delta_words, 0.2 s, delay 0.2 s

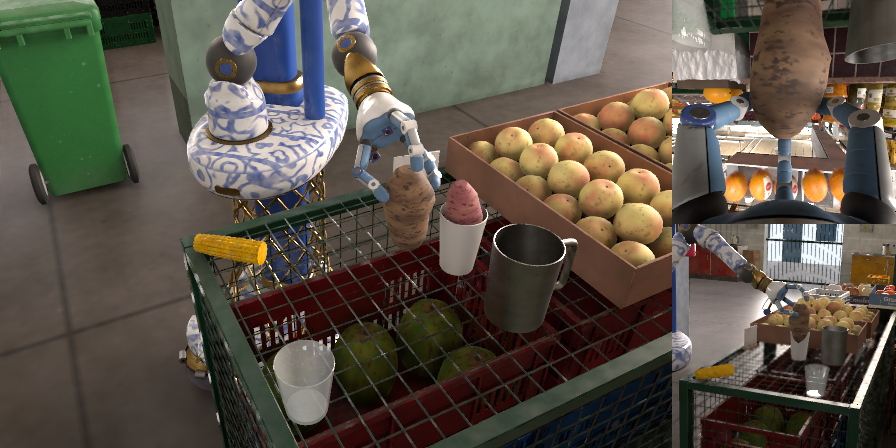R 101 436 710, 30 42 -86, 89 -45 9, 65, tips 0 -42 146, 32 27 146, -31 19 141. Camera 673, -1 58 81, 100 1 0

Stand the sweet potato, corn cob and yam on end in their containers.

R right 35 up 48 near 9 ccw 20 tipright 1 close 15t500524494i479472490m500499500
